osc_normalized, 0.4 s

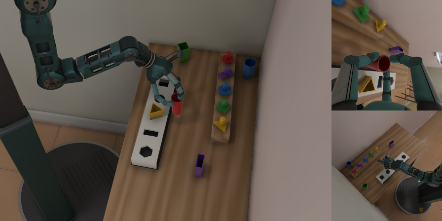R 399 -220 945, 18 -79 -59, -78 -48 40, 34, tips 0 -29 152, 14 8 148, -26 15 152. Base. Camera -133 -988 2247, 30 47 -83, 85 -53 0

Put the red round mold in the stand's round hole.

[-0.057, 0.474, -0.020, 0.000, 0.000, 0.000, 0.74, 0.000, 0.000, 0.000, 0.000, 0.000, 0.000, 0.000, 0.000, 0.000, 0.000, 0.000, 0.000]
